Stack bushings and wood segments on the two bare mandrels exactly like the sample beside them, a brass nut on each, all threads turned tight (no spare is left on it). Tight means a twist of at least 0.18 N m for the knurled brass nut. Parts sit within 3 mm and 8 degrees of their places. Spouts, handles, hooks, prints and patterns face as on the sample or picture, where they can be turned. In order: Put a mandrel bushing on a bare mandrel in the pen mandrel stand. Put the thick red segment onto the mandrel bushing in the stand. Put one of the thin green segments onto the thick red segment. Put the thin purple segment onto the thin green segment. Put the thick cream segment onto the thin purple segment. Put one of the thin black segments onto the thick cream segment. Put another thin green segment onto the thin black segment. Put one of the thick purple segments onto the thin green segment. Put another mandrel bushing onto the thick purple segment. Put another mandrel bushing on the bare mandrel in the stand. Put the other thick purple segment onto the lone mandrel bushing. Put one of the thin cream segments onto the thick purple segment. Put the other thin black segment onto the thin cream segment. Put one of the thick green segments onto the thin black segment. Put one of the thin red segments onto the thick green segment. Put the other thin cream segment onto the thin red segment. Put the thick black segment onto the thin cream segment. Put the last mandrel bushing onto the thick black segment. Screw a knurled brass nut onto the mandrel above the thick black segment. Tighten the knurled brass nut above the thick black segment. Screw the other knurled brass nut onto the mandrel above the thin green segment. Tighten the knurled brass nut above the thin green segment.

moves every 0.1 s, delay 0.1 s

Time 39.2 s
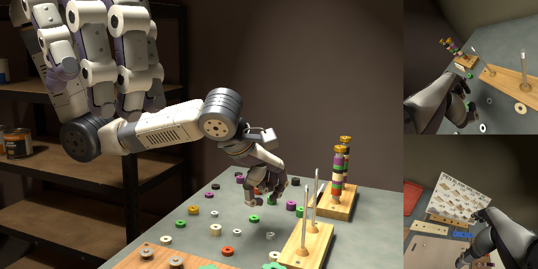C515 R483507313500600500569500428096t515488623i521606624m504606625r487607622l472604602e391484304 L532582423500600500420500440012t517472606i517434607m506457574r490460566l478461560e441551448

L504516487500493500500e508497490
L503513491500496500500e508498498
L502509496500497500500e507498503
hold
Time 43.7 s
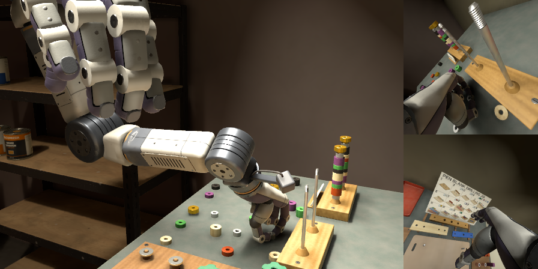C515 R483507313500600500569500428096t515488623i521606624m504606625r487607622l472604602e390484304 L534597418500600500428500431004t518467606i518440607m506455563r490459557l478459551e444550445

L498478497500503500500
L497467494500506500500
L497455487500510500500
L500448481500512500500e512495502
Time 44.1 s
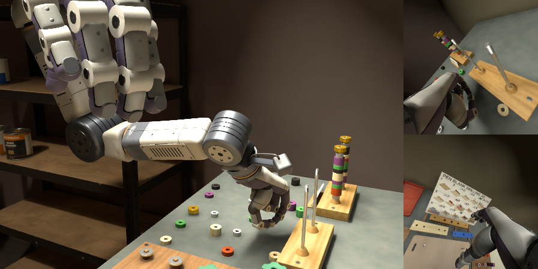C515 R483507313500600500569500428096t515488623i521606624m504606625r487607622l472604602e391484304 L533587417500600500424500435004t518467606i518440608m506455563r490458556l478458551e444550445

L506446474500514500500
L513450471500514500500
L519456468500514500500
L523460468500512500500
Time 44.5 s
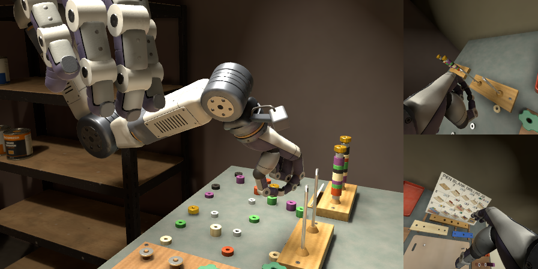C515 R483507314500600500569500428096t515488623i521606624m504606625r487607622l472604602e390484304 L536567407500600500413500450004t518467606i518440608m506455563r490458556l478458551e451547444

L521471473500510500500
L517482481500506500500
L509493490
L504497496499501500500
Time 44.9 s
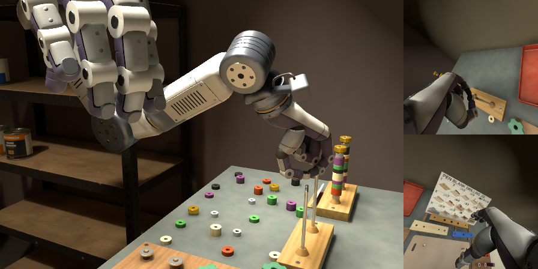C515 R483507313500600500569500428096t515488623i521606624m504606625r487607622l472604602e390484304 L543557397500600500408500461004t518467606i518440608m506455563r490458556l478458551e461541437

hold
hold
hold
L499504500
L499506500
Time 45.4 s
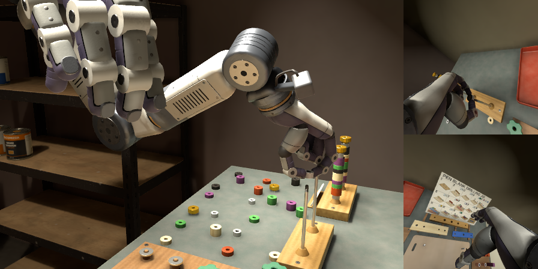C515 R483507314500600500569500428096t515488623i521606624m504606625r487607622l472604602e390484304 L544556396500600500408500461004t518467606i518440608m506455563r490458556l478458551e462541436

L499508500
L500506501
L500506501
L500504500
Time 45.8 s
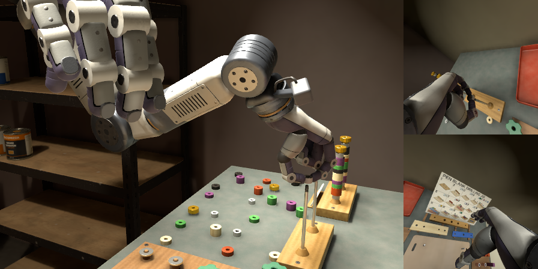C515 R483507313500600500569500428096t515488623i521606624m504606625r487607622l472604602e390484304 L544559396500600500408500461004t518467606i518440608m506455563r490458556l478458551e461541436

L500504500
L500504500
L500507500
L500511500
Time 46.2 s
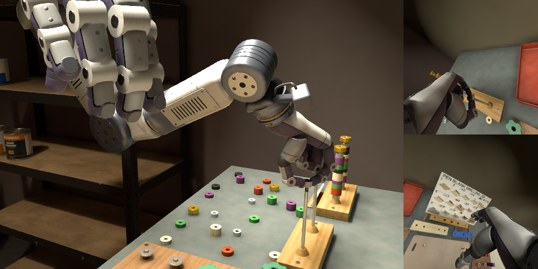C515 R483507313500600500569500428096t515488623i521606624m504606625r487607622l472604602e390484304 L544561396500600500408500461004t518467606i518440608m506455563r490458556l478458551e460542436

L500515500496500498500
L500517500491500496500
L500521501486500494500
L500524501483500492500e476513519
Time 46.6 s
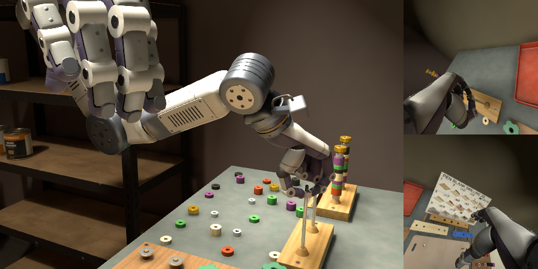C515 R483507313500600500569500428096t515488623i521606624m504606625r487607622l472604602e390484304 L544566396502600494408500461004t518467606i518440608m506455563r490458556l478458551e457544438

L499525501482500492500
L500526501483500493500
L500530501488500495500
L500536501
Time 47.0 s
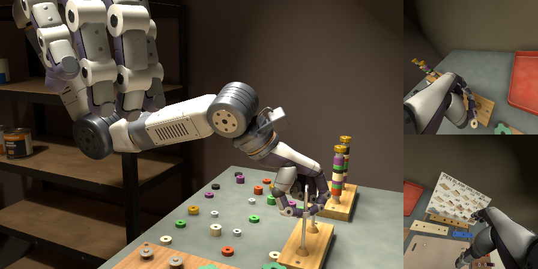C515 R483507314500600500569500428096t515488623i521606624m504606625r487607622l472604602e390484304 L544575396512595472408500461004t518467606i518440608m506455563r490458556l478458551e447548445

L500533500
L500526500
L500515500
hold
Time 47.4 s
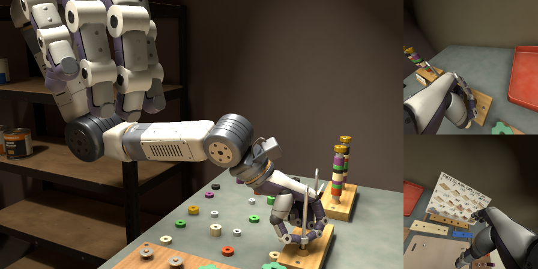C515 R483507313500600500569500428096t515488623i521606624m504606625r487607622l472604602e390484304 L544587395514593467408500461004t518467606i518440608m506455563r490458556l478458551e443550446

hold
hold
L500500501
hold
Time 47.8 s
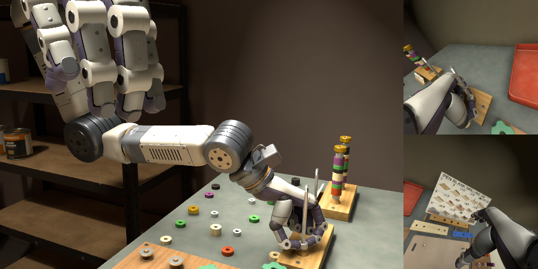C515 R483507313500600500569500428096t515488623i521606624m504606625r487607622l472604602e390484304 L544589395514593467408500461004t518467606i518440608m506455563r490458556l478458551e443550445

hold
hold
Lt499499500i500503499
Lt500500499i500501500
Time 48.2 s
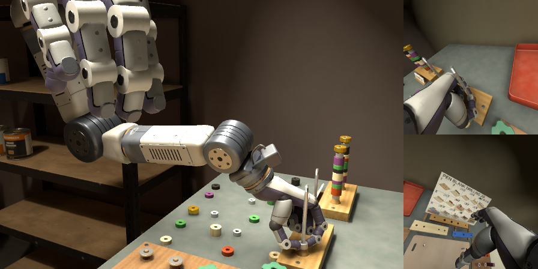C515 R483507313500600500569500428096t515488623i521606624m504606625r487607622l472604602e390484304 L544589396514593467408500461004t518467606i518440608m506455563r490458556l478458551e443550446

Lt500502500i500498500
Lt500505501i500495500
Lt499509501i499490499m500501503r500501502l500501501
Lt499509501m500501506r500503503l501503503
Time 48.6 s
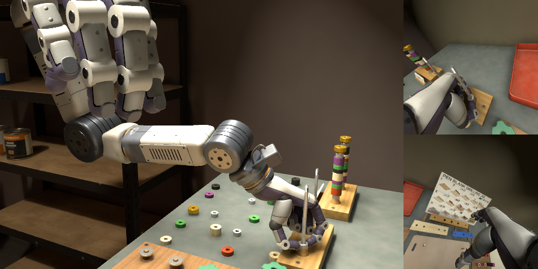C515 R483507313500600500569500428096t515488623i521606624m504606625r487607622l472604602e390484304 L544589396514594467408500461009t518471607i518437608m506455563r490458556l478458551e443550446

Lt499504499m500500507r500501506l500501504
Lm500500506l500501503
Lm500500506r500500504l500501506
L499500501t500499500r500500502
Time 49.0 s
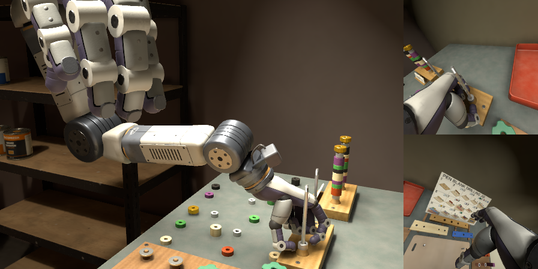C515 R483507313500600500569500428096t515488623i521606624m504606625r487607622l472604602e390484304 L544589396514593467408500461018t517477606i517430607m506456570r490460562l478460555e443550446

L496498504r500500502
L490495510501499501500r500500502
L484491520505496502500r500500502l501500501
L478489534510492505500r500500502e489503514
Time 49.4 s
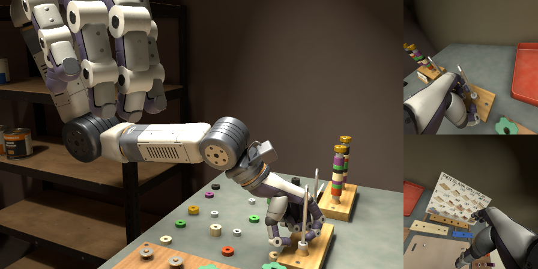C515 R483507313500600500569500428096t515488623i521606624m504606625r487607622l472604602e390484304 L542588398513594468408500460018t517476607i517430607m506456574r490460564l478461559e442551447

L478490546513489507500
L483492554514487508500
L489495558512486508500
L494497560511485507500
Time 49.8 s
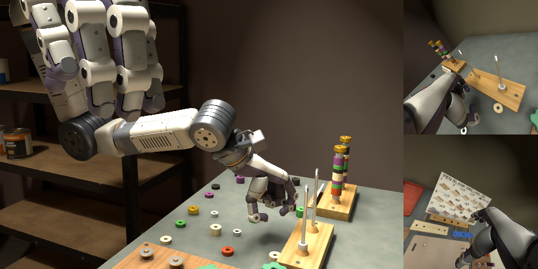C515 R483507313500600500569500428096t515488623i521606624m504606625r487607622l472604602e390484304 L534584417509599486415500447018t517476607i517430607m506456574r490460566l479461560e438551452

L498499561509485506500
L500501561506485506500
L502503561504485505500e505495518
L504503562503485503500e504495520
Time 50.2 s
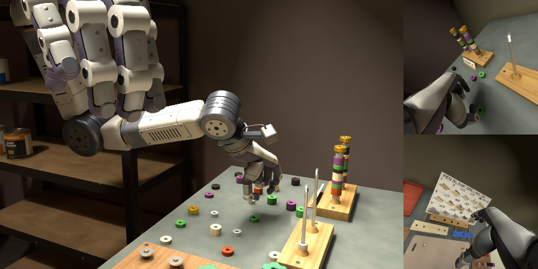C515 R483507313500600500569500428096t515488623i521606624m504606625r487607622l472604602e390484304 L533584441502600497428499431018t517476607i517430607m506456574r490460566l479461560e438551458

L504505560502486502500e503495519
L505507559501487501500
L505509550501489500500
L504509536501492500500
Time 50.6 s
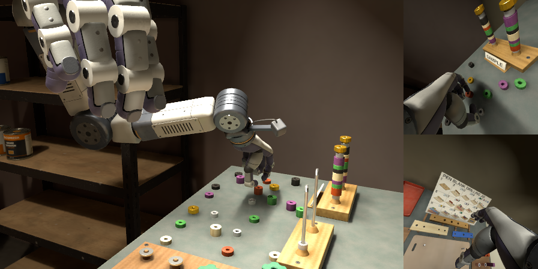C515 R483507314500600500569500428096t515488623i521606624m504606625r487607622l472604602e390484304 L534586465500600499442499419018t517476607i517430607m506456574r490460566l479461560e439549465

L502508521
L501504509500498500500
hold
hold
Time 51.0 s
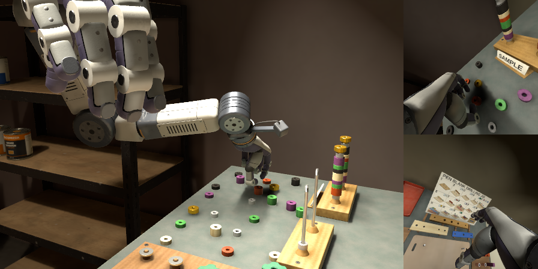C515 R483507313500600500569500428096t515488623i521606624m504606625r487607622l472604602e390484304 L535589473500600499447499415018t517476607i517430607m506456574r490460566l479461560e440548468

L500500500
hold
hold
hold
L500500499
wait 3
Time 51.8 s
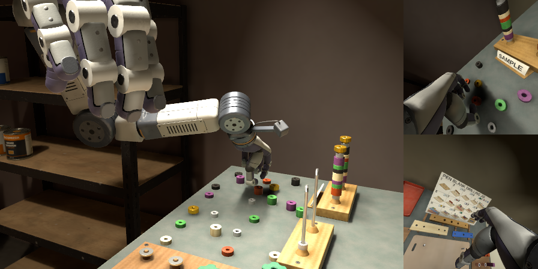C515 R483507313500600500569500428096t515488623i521606624m504606625r487607622l472604602e390484304 L535589472500600499447499415018t517476607i517430607m506456574r490460566l479461560e440548468

L500506499
L500512499
L500515499
L500513500
L500510500
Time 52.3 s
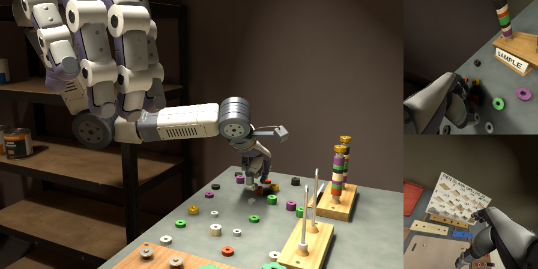C515 R483507313500600500569500428096t515488623i521606624m504606625r487607622l472604602e390484304 L535593472500600499447499415018t517476607i517430607m506456574r490460566l479461560e440548467

L500508500
hold
hold
hold
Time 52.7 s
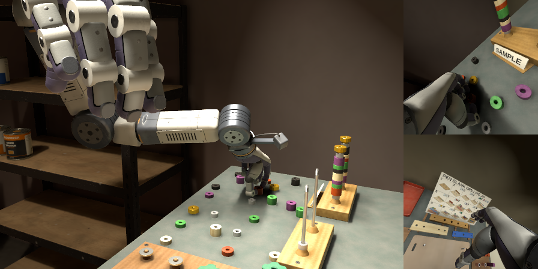C515 R483507313500600500569500428096t515488623i521606624m504606625r487607622l472604602e390484304 L535596472500600499447499415018t517476607i517430607m506456574r490460566l479461560e439548466

Lt500495500i500504501
hold
Li500505501
Li501505500
Li501506500
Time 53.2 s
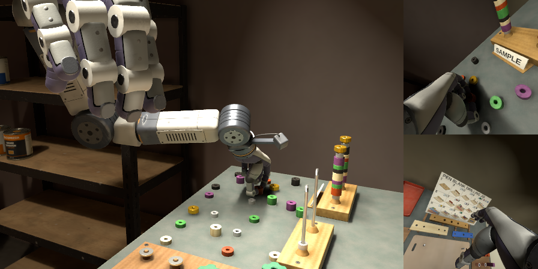C515 R483507313500600500569500428096t515488623i521606624m504606625r487607622l472604602e390484304 L535596472500600499447499415012t517472607i517434608m506456574r490460566l479461560e439548466

Lt500503500i501506500
Lt500501499i500501499
Lt500497498i500502498m500500499r500500498l500499498
Lt501494497i500503497m500500497r500500497l501500497
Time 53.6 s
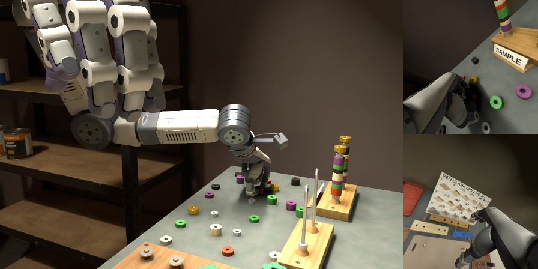C515 R483507313500600500569500428096t515488623i521606624m504606625r487607622l472604602e390484304 L535596472500600499447499415011t517473607i518439609m506456574r490460566l479461560e439548466

Lt501495498
Lt501495499i501506498m500500497r500500497l501500497
Lt500496499m500500497r500500497
Lm500500497l500500497
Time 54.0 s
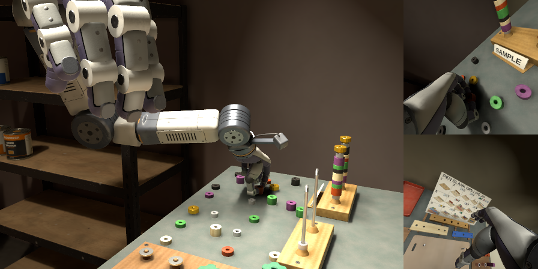C515 R483507313500600500569500428096t515488623i521606624m504606625r487607622l472604602e390484304 L535596472500600499447499415008t518470606i518437608m506456571r490460563l479461557e439548466

Lm500500497r500500497l500500498
hold
Lm500500497r500499497l500499498
L499496499
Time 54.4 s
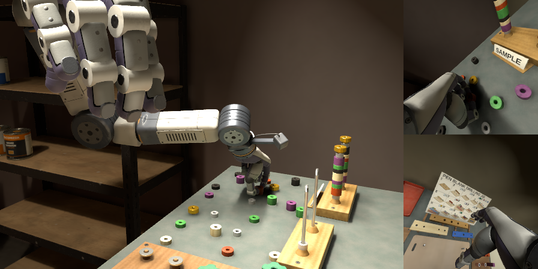C515 R483507313500600500569500428096t515488623i521606624m504606625r487607622l472604602e390484304 L535596472500600499447499415008t518470606i518438608m506456567r490460559l479461554e439548466

L499492497
L498485492m500499498r499499499l500499499
L497479484
L497473471
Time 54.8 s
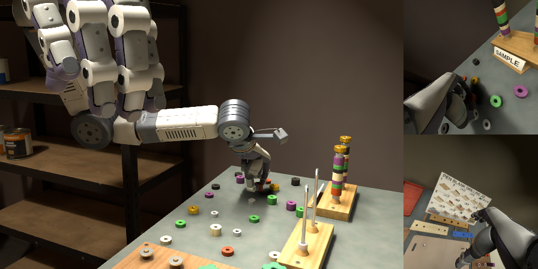C515 R483507314500600500569500428096t515488623i521606624m504606625r487607622l472604602e390484304 L535592470500600499447499415008t518470606i518438608m506456564r490459557l479459552e439549466

L496470461501501500500m500499499r500499499l500499499e506501487
L497470455501504500500
L499471452500507500500
L501474450499510500500
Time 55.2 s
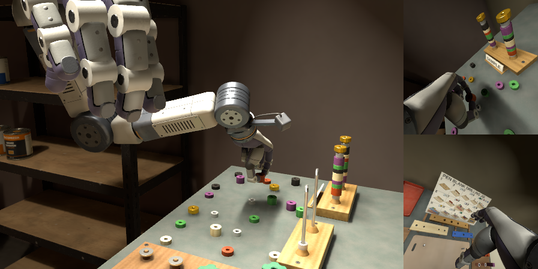C515 R483507313500600500569500428096t515488623i521606624m504606625r487607622l472604602e391484304 L533580455500600500444501417009t518470606i518438608m506455563r490458556l478458551e441549461

L503476450500513500500
L504477449500515501500
L506477449500516501500
L507478449499516500500e518494484
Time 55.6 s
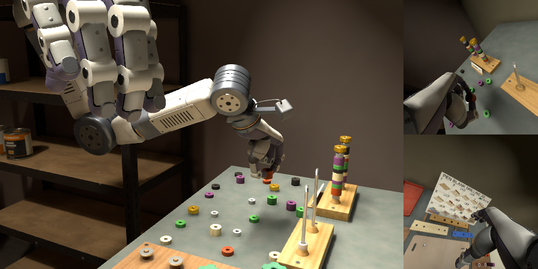C515 R483507314500600500569500428096t515488623i521606624m504606625r487607622l472604602e391484304 L534571435500600500430500428009t518470606i518438608m506455563r490458556l478458551e446549454

L509480449499517500500e519493484
L510481449500516500500e520492481
L512481449500516500500
L513482450500515500500
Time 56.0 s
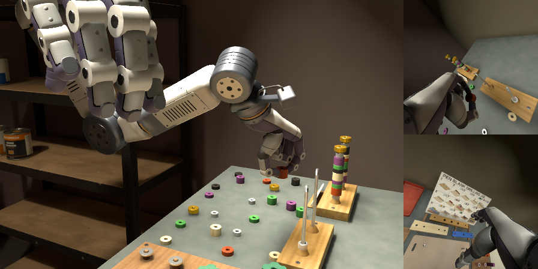C515 R483507314500600500569500428096t515488623i521606624m504606625r487607622l472604602e391484304 L538563415500600500416500445009t518470606i518438608m506455563r490458556l478458551e453546447

L513485454499513500500
L511489464499509500500
L508493475499506500500
L504497487500503500500
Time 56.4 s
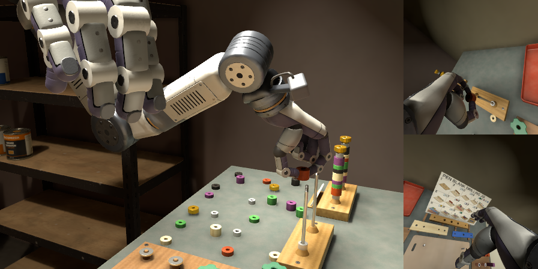C515 R483507313500600500569500428096t515488623i521606624m504606625r487607622l472604602e391484304 L543557398500600500409500459009t518470606i518438608m506455563r490458556l478458551e460542438

hold
hold
hold
L500503500
L501505500
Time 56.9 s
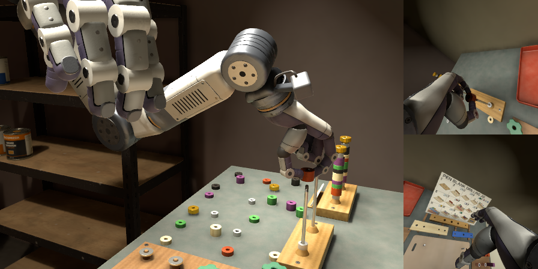C515 R483507314500600500569500428096t515488623i521606624m504606625r487607622l472604602e391484304 L543557396500600500408500461009t518470606i518438608m506455563r490458556l478458551e461541436

L501506500
L500505500
L500505500
L500505501
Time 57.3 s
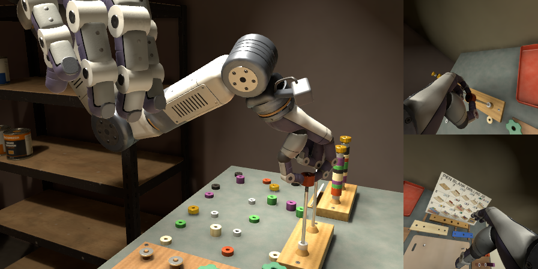C515 R483507313500600500569500428096t515488623i521606624m504606625r487607622l472604602e390484304 L544559396500600500408500461009t518470606i518438608m506455563r490458556l478458551e461541436

L500507501
L500511500499500500500
L500515500497500498500
L500517500493500497500
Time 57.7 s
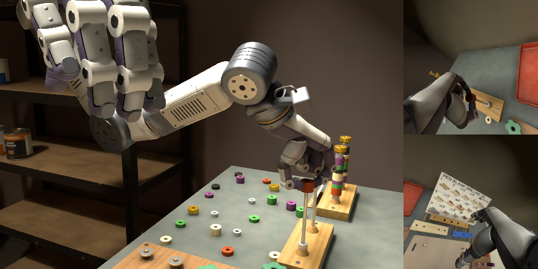C515 R483507313500600500569500428096t515488623i521606624m504606625r487607622l472604602e390484304 L544562396500600499408500461009t518470606i518438608m506455563r490458556l478458551e460542436

L499520501488500495500
L499523501485500493500
L499525501483500492500
L500525501483500493500
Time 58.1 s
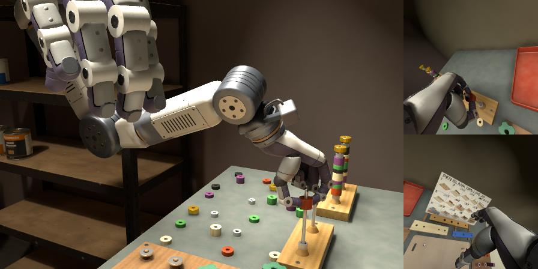C515 R483507313500600500569500428096t515488623i521606624m504606625r487607622l472604602e390484304 L544570396507598483408500461009t518470606i518437608m506455563r490458556l478458551e453546440

L500526501487500494500e480508515
L499529500491500496500
L500527500
L500523500
